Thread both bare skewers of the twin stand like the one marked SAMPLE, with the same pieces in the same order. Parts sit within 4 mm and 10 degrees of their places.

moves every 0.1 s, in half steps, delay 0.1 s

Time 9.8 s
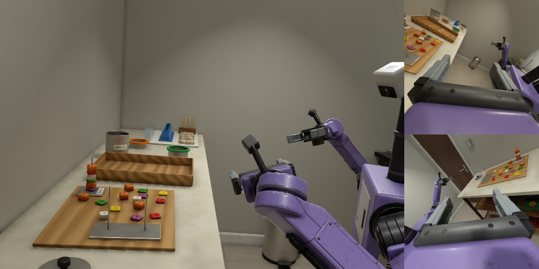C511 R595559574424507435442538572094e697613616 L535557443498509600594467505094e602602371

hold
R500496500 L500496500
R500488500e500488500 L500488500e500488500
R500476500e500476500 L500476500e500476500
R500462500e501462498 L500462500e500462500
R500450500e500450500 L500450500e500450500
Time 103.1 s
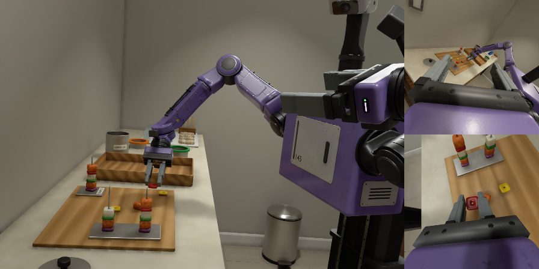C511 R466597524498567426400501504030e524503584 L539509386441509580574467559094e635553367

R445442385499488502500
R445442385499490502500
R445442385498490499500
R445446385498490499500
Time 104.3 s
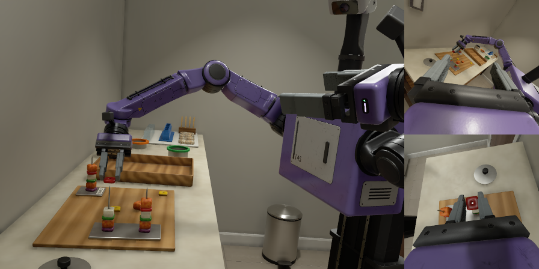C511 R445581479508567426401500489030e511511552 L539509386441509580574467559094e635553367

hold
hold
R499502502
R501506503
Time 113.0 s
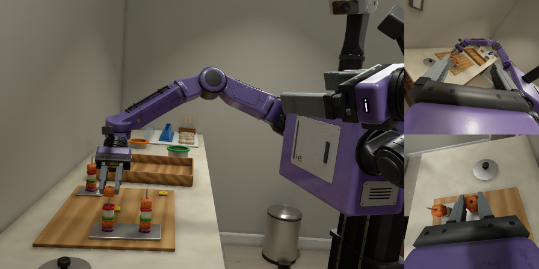C511 R445593479508566425401500489028e508518552 L540509386441509580574467559094e635553367

R499522502500500500515
hold
R500502500
hold
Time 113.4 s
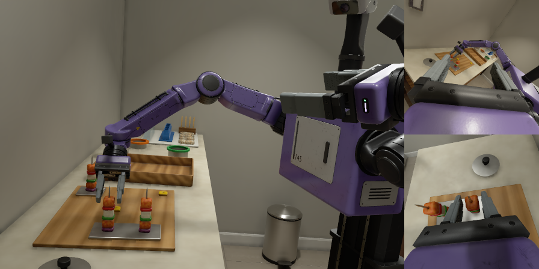C511 R445597480508565425401500489043e507520552 L539509386441509580574467559094e635553367

hold
hold
hold
R498480521500500500504
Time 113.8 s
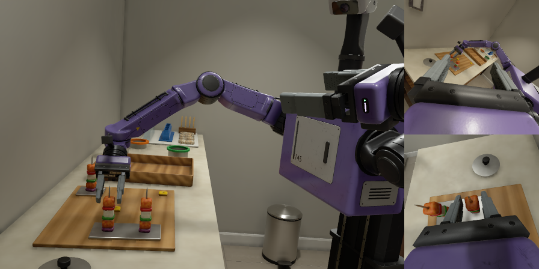C511 R445597479508566425401500489043e507520552 L539509386441509580574467559094e635553367

R496458544500500500519
R493424564
R495400571500500500521
R493382568
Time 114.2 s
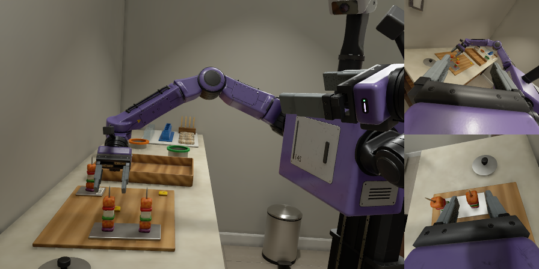C511 R444587488508566425401500489084e510514557 L539509386441509580574467559094e635553367

R494376560500500500511
R495390547
R497414535
R498448523
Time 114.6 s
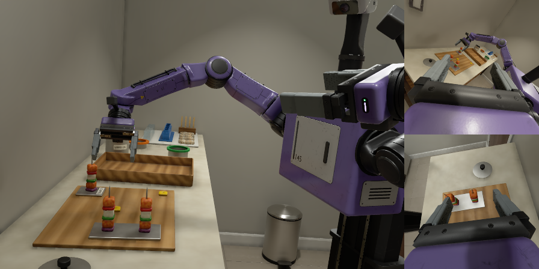C511 R443567497508566425401500490094e515505563 L540509386441509580574467559094e635553367

hold
hold
hold
R501500498
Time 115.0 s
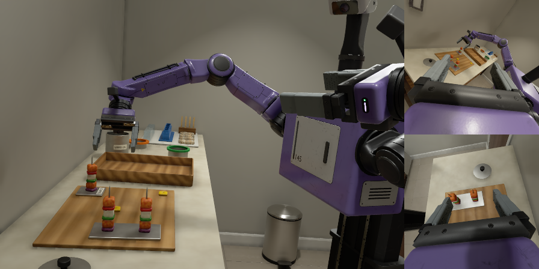C511 R443565498508566425401500489094e515504564 L539509386441509580574467559094e635553367

hold
hold
hold
hold
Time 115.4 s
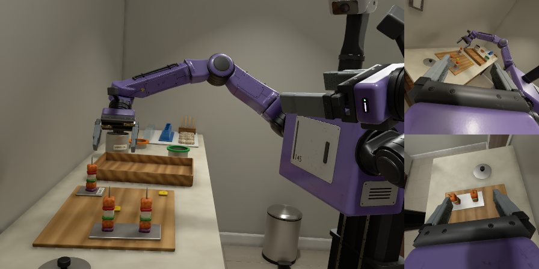C511 R443565498508566425401500489094e515504564 L540509386441509580574467559094e635553367

hold
hold
hold
hold
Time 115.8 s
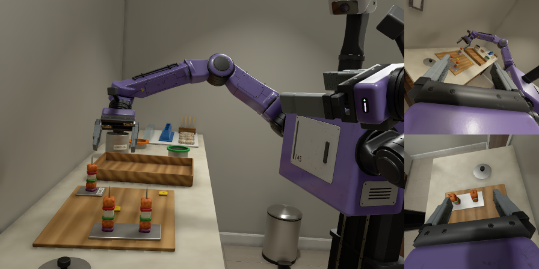C511 R443565498508566425401500489094e515504564 L539509386441509580574467559094e635553367

done
